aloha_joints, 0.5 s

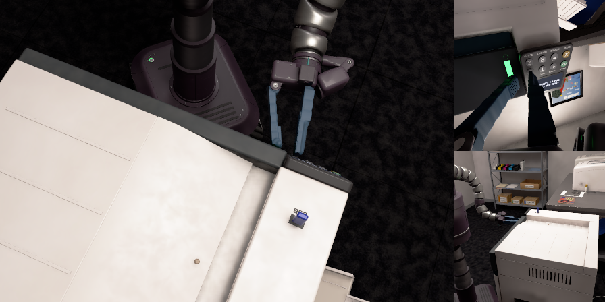R joints -60 37 14 22 62 -27 20, 584 6 914, 84 -52 -13, 53 85 4, 27. Torso joints 428. Camera 815 -294 1775, -30 18 -94, 38 92 6
[-1.039, 0.641, 0.240, 0.382, 1.074, -0.474, 0.354, 0.23, 0.428]

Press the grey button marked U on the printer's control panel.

[-1.051, 0.630, 0.233, 0.393, 1.104, -0.479, 0.358, 0.23, 0.428]
